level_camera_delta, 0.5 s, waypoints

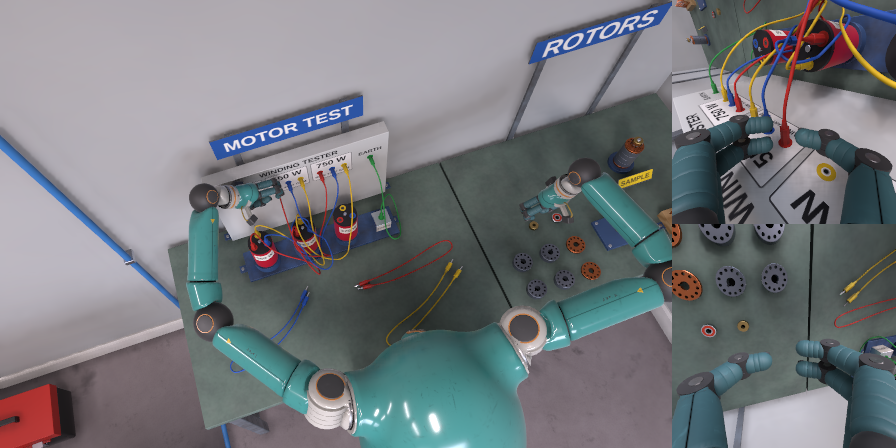R 483 1356 661, -22 98 3, -93 -20 -29, 23, tips 0 -20 129, 12 19 131, -12 19 130. L -237 1291 702, 61 69 38, -70 70 -14, 21, tips 0 20 129, 12 -18 131, -12 -18 130. Base. Camera 1548, -5 90 43, 100 5 0

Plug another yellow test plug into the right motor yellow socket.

R509500503500500500501t500499500i500500500m500500500 L561485444503509511501t500500500i500498500m500498500 B500500500
